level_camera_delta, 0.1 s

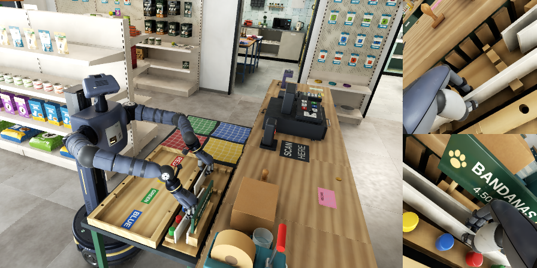R -8 865 833, 0 100 0, 94 0 -34, 2, tips 16 38 124, 22 56 125, 5 55 125, -12 54 122, -27 52 109. L 67 880 1137, 0 100 0, -94 0 35, 2, tips 15 -37 124, 20 -54 126, 5 -54 124, -14 -53 122, -28 -52 110. Base. Camera 929, 3 49 87, 100 -5 0

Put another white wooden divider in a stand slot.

R499493500500497500498t504538479i497479490m500490495r500495498l501499500 L500494501500502500498t505462479i500522490m500508496r502508496l502503499 B500500500
